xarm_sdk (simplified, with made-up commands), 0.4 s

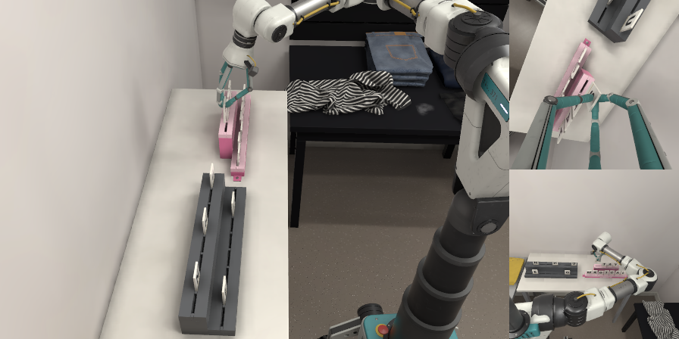R 567 -442 196, 28 -2 -96, 95 -10 29, 0, tips 0 -7 198, 4 4 199, -3 4 199. Base. Camera 548 716 1031, -4 -72 -69, -100 6 0
arm.set_servo_cartesian([566.9, -441.6, 195.6, 163.4, -0.4, 84.4])
arm.set_gripper_position(0)
arm.move_thumb(0.0, -7.1, 197.8)
arm.move_index(3.7, 4.5, 199.0)
arm.move_middle(-3.2, 4.4, 199.1)
base.move(0.0, 0.0, 0.0)

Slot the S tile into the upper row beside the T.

arm.set_servo_cartesian([564.0, -454.4, 165.1, 163.4, -0.1, 84.3])
arm.set_gripper_position(266)
arm.move_thumb(0.0, 23.6, 182.9)
arm.move_index(-32.9, -19.0, 174.8)
arm.move_middle(34.2, -20.0, 174.0)
base.move(0.1, 0.0, 0.0)
